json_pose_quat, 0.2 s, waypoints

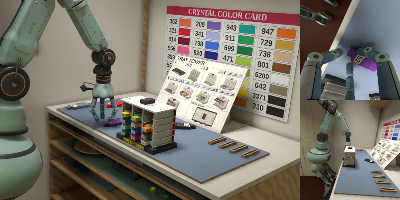R 348 -20 48, 1 0 -100, 100 1 1, 37, tips 0 -26 146, 23 13 147, -23 13 146. Base. Camera -471 -1240 527, 64 73 -26, 76 -65 5
{"arm": {"position": [0.348, -0.020, 0.048], "rotation": [0.005, 0.702, 0.712, 0.002], "gripper": 0.037, "thumb": [0.000, -0.026, 0.146], "index": [0.023, 0.013, 0.147], "middle": [-0.023, 0.013, 0.146]}, "base": [0.000, 0.000, 0.000]}

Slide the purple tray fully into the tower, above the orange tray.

{"arm": {"position": [0.348, -0.021, 0.046], "rotation": [0.005, 0.702, 0.712, 0.003], "thumb": [0.000, -0.025, 0.146], "middle": [-0.023, 0.013, 0.147]}}
